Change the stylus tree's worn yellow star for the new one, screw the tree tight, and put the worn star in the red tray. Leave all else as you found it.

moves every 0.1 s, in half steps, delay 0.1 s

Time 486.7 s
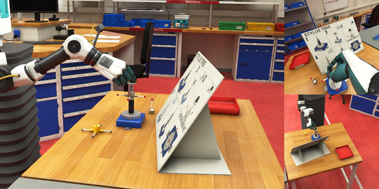C515 R492564532554567551569500427008t516530625i516561626m507545565r490542558l478541552e376566538

hold
R496502501
R494508501500500498500
R494514501
R497512503
R499508502
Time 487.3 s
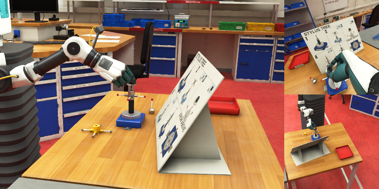C515 R491566532555567551569499427008t516530625i516561626m507545565r490542558l478541552e374567538

hold
hold
hold
R499504502
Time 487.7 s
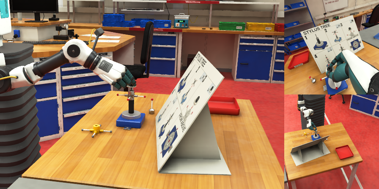C515 R491567532554567551569499427008t516530625i516561626m507545565r490542558l478541552e374567538

R499512502
R499518502
R499516502
R499508502
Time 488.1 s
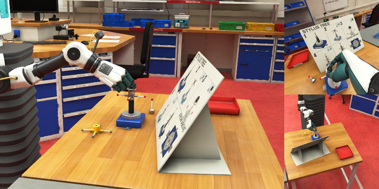C515 R491570532554567551569499427008t516530625i516561626m507545565r490542558l478541552e373567538

hold
R498498500
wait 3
Rt500506498i501493498
Rt500502499i500498499
Rt500499500i500501500
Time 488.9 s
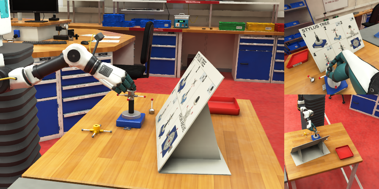C515 R491571532555566551569499427008t516530625i516560626m507545565r490542558l478541552e373568538

Rt500497500i500503500
Rt500495500i499505500
R499496502t499487500i499514500m500500502r500500502l500500502
Rt499489500i499511500m500499507l500499503
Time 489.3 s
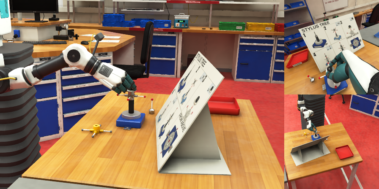C515 R491571532554567551569499427014t516526625i515565626m507545565r490542558l478541552e373568538

Rt500495500r500499506
Rm499500505l501497504
Rm499500503r500499505l501498503
R499492502t500501500l501499503
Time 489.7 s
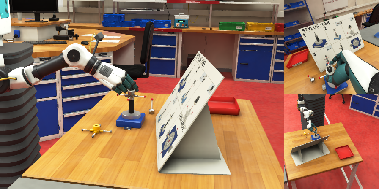C515 R491571532554567551569499427026t515519625i515574626m506544572r490541564l479539556e373568538

R499476502
R501460506496498501500m500500501l500500501
R514458521485484506500l500500501
R528472540470470512500
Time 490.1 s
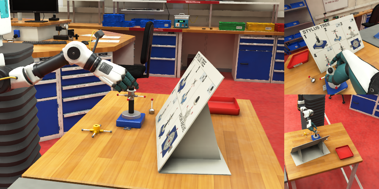C515 R492566532554568550569498428025t515519625i515575626m506544573r490540565l479538558e376566539

R540498552461460516500l500501501
R543520557457458517500
R541534558457456517500
R541536558457456517500r500500501
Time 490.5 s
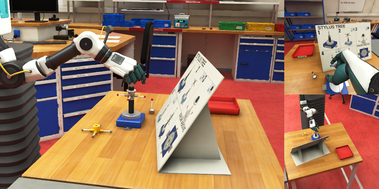C515 R498568542534584543586491450025t515519625i515575626m506544574r490540566l479539559e389560547

R539536556457456517500
R539536558457456517500
R540538560457456517500
R540536560457458517500
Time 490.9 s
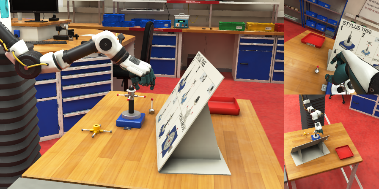C515 R507578553511597521598493484025t515519625i515575626m506544574r490540566l479539559e401551556

R534532553462462513500
R527526543469470510500
R514516525481482505500
R505504511492492502500
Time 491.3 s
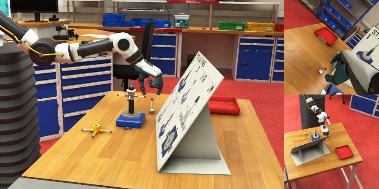C515 R512583560501600502600499504025t515519625i515575626m506544574r490540566l479539559e409542562

hold
hold
R497496503
Rt500499500i500501500m500500501
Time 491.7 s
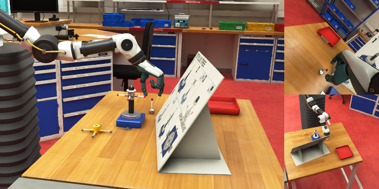C515 R512584560500600501600500506025t515519625i515575626m506544574r490540566l479539559e409541562

Rt500493501i501509501m500501512
Rt500482501i502518501m499512533
Rt500474499i505524499m498541547
R498496500t500476498i505520498m499554538
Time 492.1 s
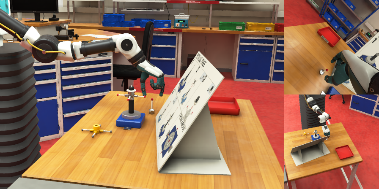C515 R512584561500600501600500506056t515503626i517593627m505556608r490540566l479539559e409541563

Ri507513497m501549517
Rm502528502
hold
Rt500499500
